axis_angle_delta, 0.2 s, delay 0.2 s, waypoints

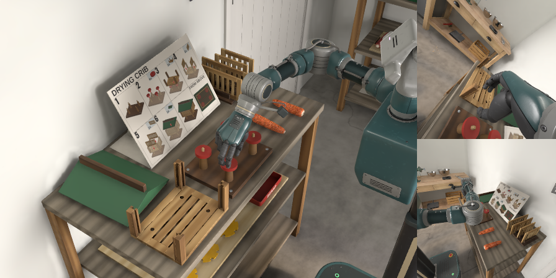R 445 202 995, 9 12 -99, -2 99 12, 46, tips 15 17 124, 23 77 125, 6 77 125, -10 40 66, -22 39 59. Base. Camera -125 1113 2063, 43 -60 -68, -82 -57 -2

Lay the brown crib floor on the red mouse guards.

position: -1.1 4.7 -0.5; rotation: -0.78 0.60 -0.18 2.9; gripper: 4.5; thumb: 0.0 0.0 0.0; index: 0.0 0.0 0.0; middle: 0.0 0.0 0.0; ring: 0.0 0.0 0.0; little: 0.0 0.0 0.0
base: 0.0 0.0 0.0
